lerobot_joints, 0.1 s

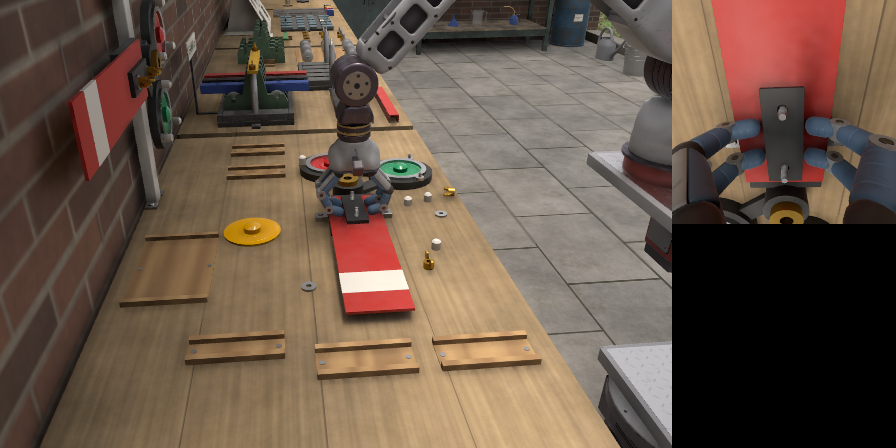R joints -2 47 91 -1 43 2, 902 18 18, -1 -1 -100, 100 0 -1, 44, tips 18 -31 130, 18 29 129, -18 29 130, -18 -29 130. Torso joints 404. Base. Camera 1018 1017 522, -7 -88 -47, -100 9 -1
{"j1.pos": -1.9, "j2.pos": 47.3, "j3.pos": 90.5, "j4.pos": -0.6, "j5.pos": 42.7, "j6.pos": 2.3, "grip.pos": 35, "thumb_x.pos": 17.8, "thumb_y.pos": -30.7, "thumb_z.pos": 129.7, "index_x.pos": 18.4, "index_y.pos": 28.9, "index_z.pos": 129.4, "middle_x.pos": -18.4, "middle_y.pos": 29.1, "middle_z.pos": 129.7, "ring_x.pos": -18.4, "ring_y.pos": -28.8, "ring_z.pos": 130.1, "t1.pos": 403.8, "forward.pos": 0.0, "left.pos": 0.0, "turn_left.pos": 0.0}

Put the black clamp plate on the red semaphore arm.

{"j1.pos": -1.9, "j2.pos": 47.2, "j3.pos": 90.5, "j4.pos": -0.6, "j5.pos": 43.0, "j6.pos": 2.2, "grip.pos": 37, "thumb_x.pos": 17.8, "thumb_y.pos": -31.1, "thumb_z.pos": 129.8, "index_x.pos": 18.4, "index_y.pos": 31.0, "index_z.pos": 129.6, "middle_x.pos": -18.4, "middle_y.pos": 31.3, "middle_z.pos": 129.8, "ring_x.pos": -18.4, "ring_y.pos": -29.4, "ring_z.pos": 130.2, "t1.pos": 403.8, "forward.pos": 0.2, "left.pos": 0.0, "turn_left.pos": 0.0}
